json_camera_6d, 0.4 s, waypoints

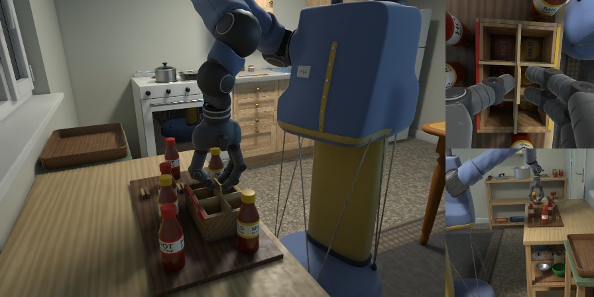R -13 82 737, 0 84 55, 93 -20 30, 12, tips 0 -18 176, 15 17 178, -15 17 178. Base. Camera 443, -3 -94 -35
{"arm": {"position": [-0.013, 0.082, 0.737], "rotation": [-0.358, -0.512, 0.780, 0.934, -0.198, 0.298], "gripper": 0.012, "thumb": [0.000, -0.018, 0.176], "index": [0.015, 0.017, 0.178], "middle": [-0.015, 0.017, 0.178]}, "base": [0.000, 0.000, 0.000]}

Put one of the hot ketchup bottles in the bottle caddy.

{"arm": {"position": [-0.015, 0.068, 0.732], "rotation": [-0.384, -0.511, 0.769, 0.923, -0.197, 0.330], "gripper": 0.035, "thumb": [0.000, -0.030, 0.176], "index": [0.015, 0.027, 0.178], "middle": [-0.015, 0.027, 0.178]}, "base": [0.000, 0.000, 0.000]}
